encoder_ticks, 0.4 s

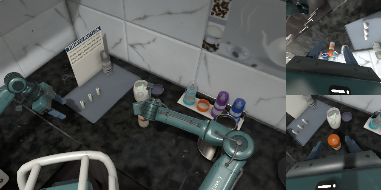R joints 111 37 -106 105 66 -58 -115, 582 -108 190, 69 16 -71, 23 -97 1, 74. L joints 97 55 -72 91 113 -89 -35, 497 220 253, 12 -49 -86, 97 24 0, 66. Torso joints 354. Base. Camera -40 -153 998, 64 5 -77, 5 -100 -2
3317,2473,840,3242,2797,1384,734,74,3152,2673,1233,3078,3335,1030,1647,66,354,0,0,2048

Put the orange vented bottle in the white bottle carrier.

3278,2456,828,3222,2752,1407,754,74,3152,2673,1233,3078,3335,1030,1646,66,354,0,0,2048
